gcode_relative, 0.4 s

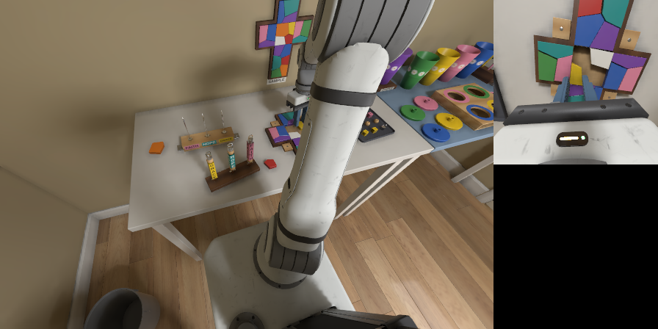R 448 -227 30, -12 -2 -99, -19 98 0, 25. Camera -8 128 527, 54 -18 -82, -31 -95 0

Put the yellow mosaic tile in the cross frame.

G91 G1 X2.3 Y-2.5 Z-0.2 A0.0 B0.0 C0.0 S18.7
